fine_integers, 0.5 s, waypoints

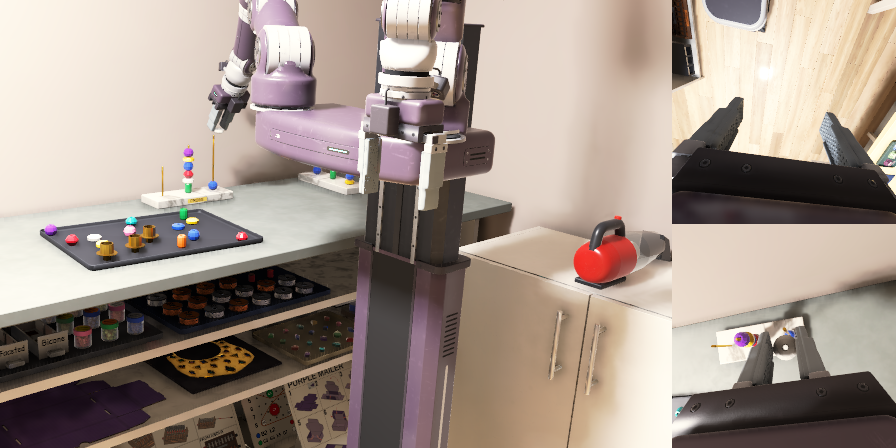R -176 -744 212, -1 -54 -84, -100 3 0, 30. L 323 364 309, 0 0 -100, 0 100 0, 94. Base. Camera 1077 1025 534, -67 -69 -26, -72 69 5
-17639,-74363,21168,18639,-19255,5505,2982,32324,36411,30892,0,-31410,7,9400,0,0,0

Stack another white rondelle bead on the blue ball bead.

-17717,-76316,20779,18839,-19065,5510,1991,32338,36433,30883,-1,-31397,30,9400,8,6,6
